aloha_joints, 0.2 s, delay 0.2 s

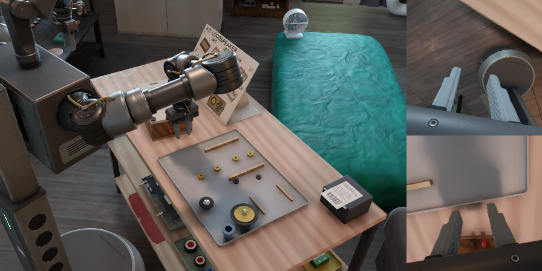R joints 108 33 -116 124 -68 4 104, 438 -227 906, 0 0 -100, -96 26 0, 35. L joints 143 56 -131 126 -79 25 -30, 402 400 1053, 0 0 -100, -3 -100 0, 36. Torso joints 700. Base. Camera -399 -1089 1892, 57 52 -64, 68 -74 1
[2.503, 0.983, -2.287, 2.195, -1.384, 0.442, -0.527, 0.33, 1.887, 0.572, -2.028, 2.167, -1.191, 0.066, 1.814, 0.31, 0.700, 0.000, 0.000, 0.000]

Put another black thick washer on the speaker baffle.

[2.503, 0.985, -2.288, 2.194, -1.386, 0.442, -0.530, 0.33, 1.877, 0.872, -2.146, 2.064, -1.183, 0.017, 1.434, 0.31, 0.700, 0.000, 0.000, 0.000]
